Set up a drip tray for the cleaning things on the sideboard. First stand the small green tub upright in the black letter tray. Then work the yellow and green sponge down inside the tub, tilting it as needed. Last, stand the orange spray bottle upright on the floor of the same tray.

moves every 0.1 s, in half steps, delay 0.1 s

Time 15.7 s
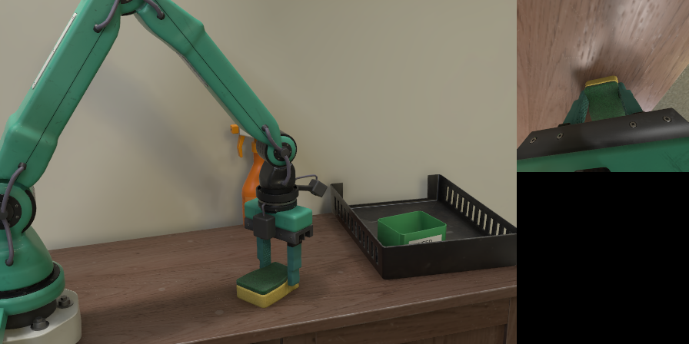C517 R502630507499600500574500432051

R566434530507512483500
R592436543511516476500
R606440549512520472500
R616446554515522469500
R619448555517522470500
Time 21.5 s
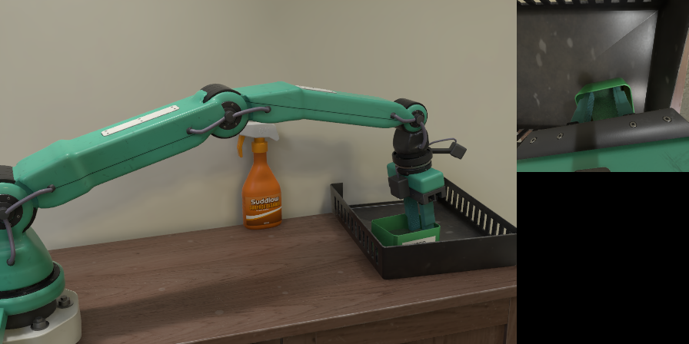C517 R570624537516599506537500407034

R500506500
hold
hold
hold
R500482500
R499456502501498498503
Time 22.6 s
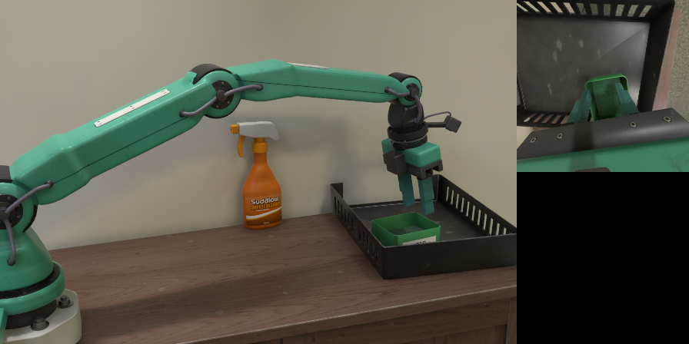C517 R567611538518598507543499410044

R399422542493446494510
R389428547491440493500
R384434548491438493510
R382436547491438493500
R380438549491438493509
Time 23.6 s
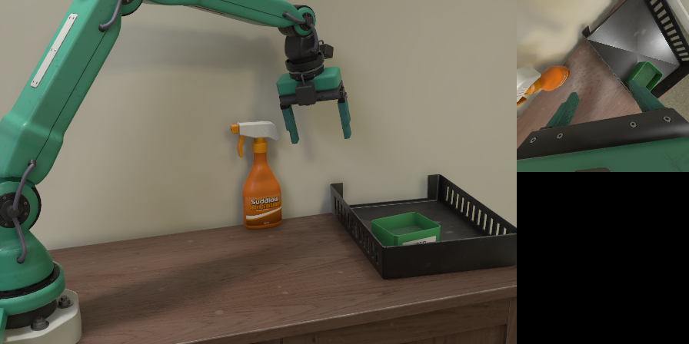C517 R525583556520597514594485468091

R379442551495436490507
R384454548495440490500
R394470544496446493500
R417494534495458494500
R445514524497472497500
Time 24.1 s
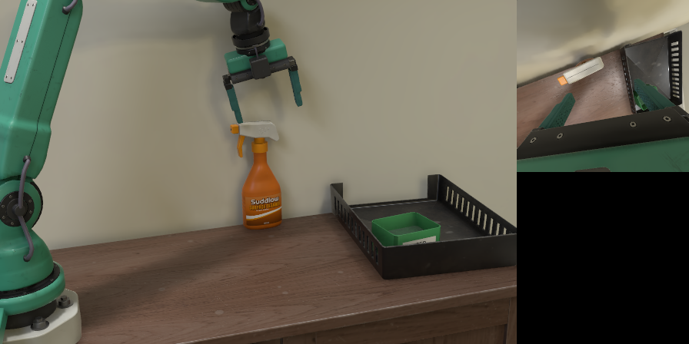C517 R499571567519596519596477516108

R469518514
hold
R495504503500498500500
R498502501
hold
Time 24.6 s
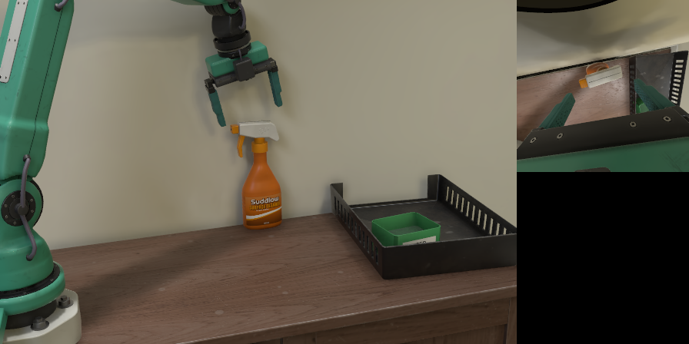C517 R492573570518596520593476528108

hold
R503518505
R507534510
R510550515
R509556519
R509554519502500499500
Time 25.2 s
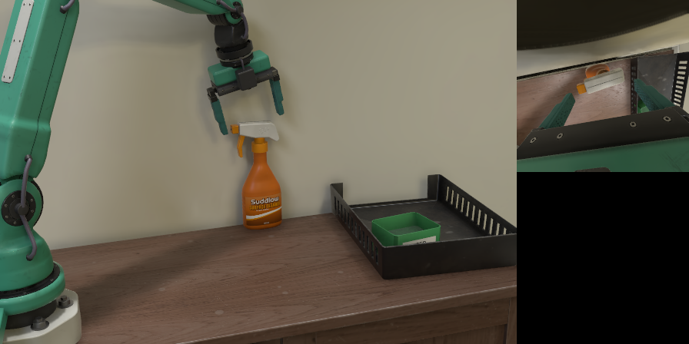C517 R493579572518596520593477528108

R508550517
R507532510
R503518505
hold
R500502500500500500474
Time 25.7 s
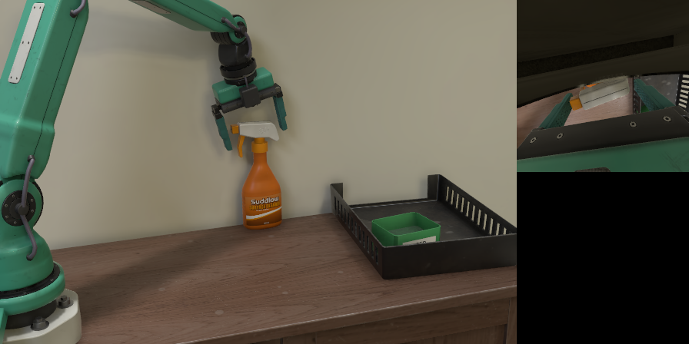C517 R494586575519596521593476528108

hold
hold
hold
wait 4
R502476499500500500490
R506452495500502500500
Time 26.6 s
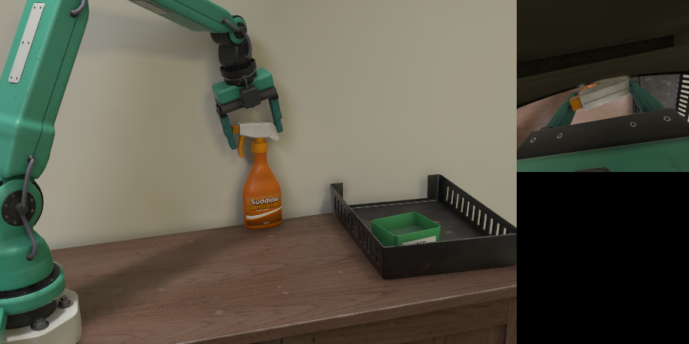C517 R494586575519596521593476528089

R521420492500504500500
R543406489502508499500
R573410486503512497500
R599428483503516497500
R618452482503518497500
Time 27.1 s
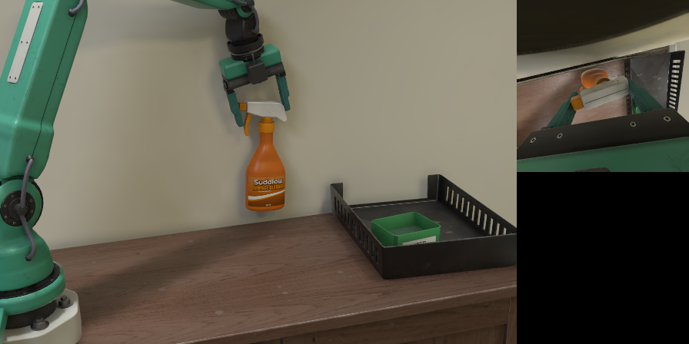C517 R500573573519596520594476524088

R631468479503518497500
R638478477504518495500
R640482476504520493500
R641484474507520491500
R637486473507520491500
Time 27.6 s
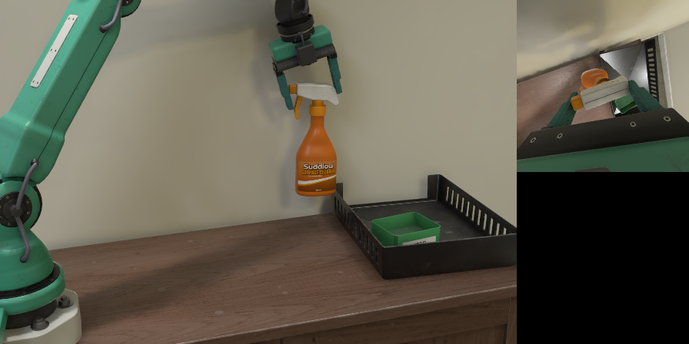C517 R526566569524595519596474512088

R628498474504518495500
R612510478503516497500
R582526484500510500500
R549532489499506502500
R522526496
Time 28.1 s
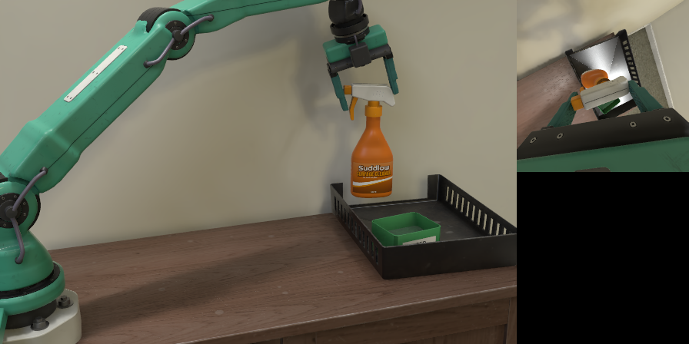C517 R551567564528594518596471499088

R509514498499502502500
hold
R500498500
hold
hold
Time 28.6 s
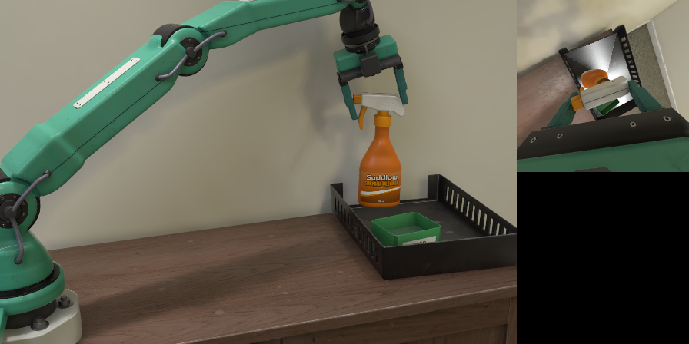C517 R554571563527595516596473498088

R498516499501498498500
R498538499501498496500
R497558497501498496500
R495564496501498496500
R495554496501498496500
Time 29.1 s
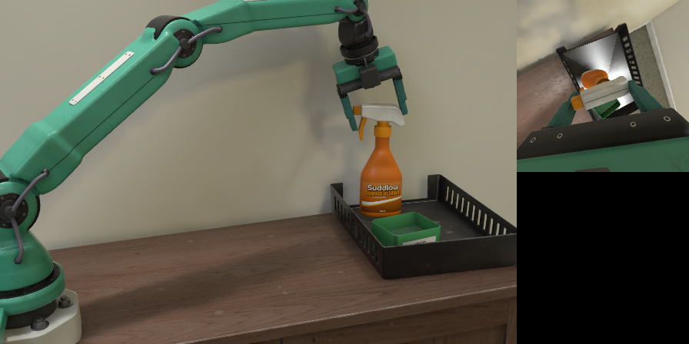C517 R554578563529594517596471499088

R496542499501498498522
hold
R499510502
hold
hold
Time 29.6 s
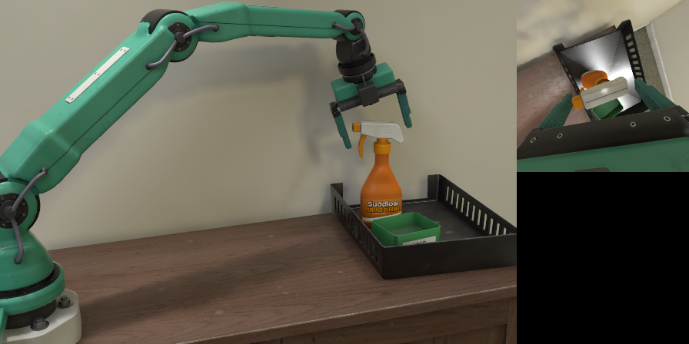C517 R553584563530594518595469500110

hold
hold
hold
hold
hold
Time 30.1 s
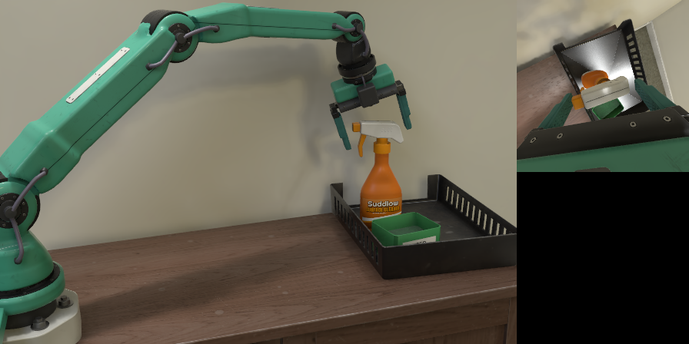C517 R553585563530594518595470500110

R495484496
R488464492
R481438488
R475420485
R470408481
R469402478
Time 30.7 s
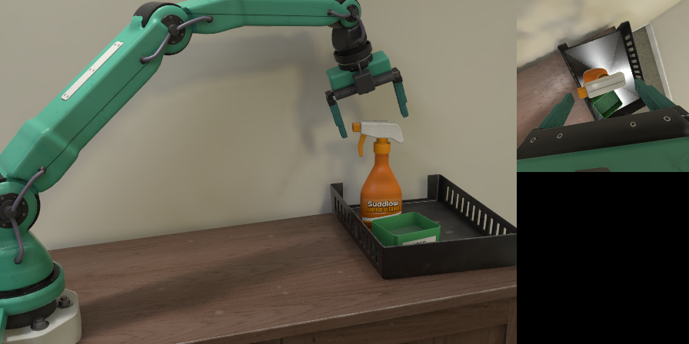C517 R551578561530594518595470500110

R467404478
R468410480
R473426484
R481444488
R488468492
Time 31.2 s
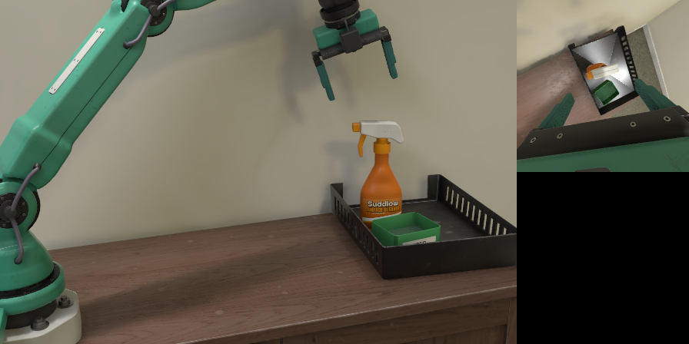C517 R544558557530594518595470500110

hold
hold
hold
R500500500
hold
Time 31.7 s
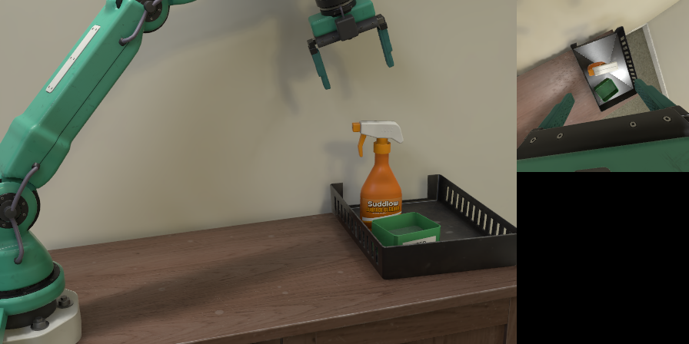C517 R543554556530594518595470500110

hold
hold
hold
hold
hold
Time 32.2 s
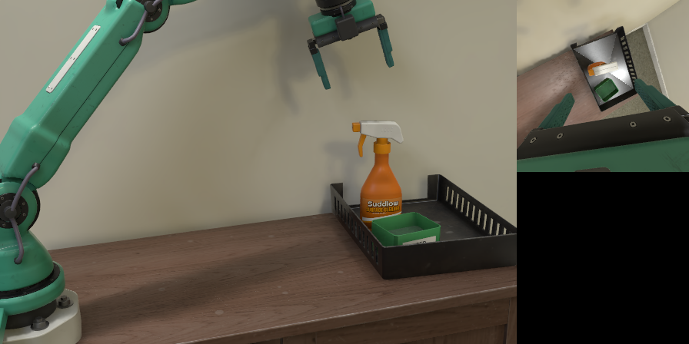C517 R543554556530594518595470500110

done
